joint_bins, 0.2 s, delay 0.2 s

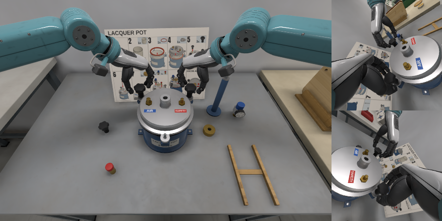R joints 107 38 -95 99 88 -52 11, 557 -84 948, 0 -1 -100, 61 79 0, 43, tips 16 17 124, 22 76 125, 4 76 126. L joints 103 38 -89 97 90 -56 2, 557 86 946, 0 1 -100, -54 84 1, 44, tips 16 -17 125, 21 -76 126, 4 -76 125. Torso joints 228. Base. Head 0 50. Camera 178 0 1277, 64 0 -77, 0 -100 0

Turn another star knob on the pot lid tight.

118 107 145 81 165 80 28 115 128 128 128 128 128 128 128 128 128 129 114 129 139 89 81 225 113 128 128 128 128 128 128 128 128 128 127 128 128 128 128 128
